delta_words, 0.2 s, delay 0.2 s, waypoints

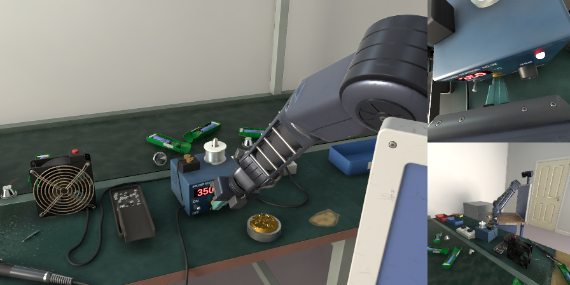R 16 658 934, -44 80 42, 87 27 40, 0. Camera 694, 0 45 89, 100 -1 0

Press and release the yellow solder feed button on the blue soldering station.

R right 7 up 4 near 13 tipaway 0 open 40
